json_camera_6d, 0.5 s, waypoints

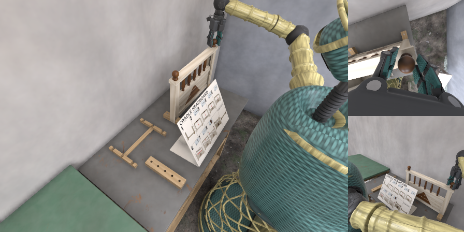R 259 -476 1202, -2 67 74, 92 -27 27, 48. Base. Camera 919, 2 -68 -74
{"arm": {"position": [0.259, -0.476, 1.202], "rotation": [-0.381, -0.688, 0.617, 0.924, -0.268, 0.272], "gripper": 0.048}, "base": [0.000, 0.000, 0.000]}

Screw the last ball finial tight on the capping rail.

{"arm": {"position": [0.259, -0.475, 1.203], "rotation": [-0.327, -0.702, 0.632, 0.945, -0.227, 0.237], "gripper": 0.022}, "base": [0.000, 0.000, 0.000]}
